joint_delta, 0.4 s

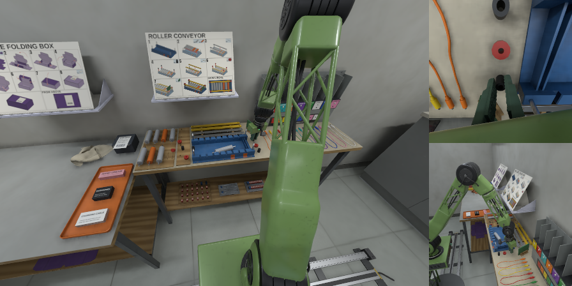R joints 17 32 121 7 21 -38, 710 -183 8, 10 2 -99, -25 97 -1, 17. Torso joints 553. Base. Camera 23 182 627, 74 -11 -66, -15 -99 0

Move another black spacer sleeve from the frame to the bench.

R501504500506498494492 B500500500
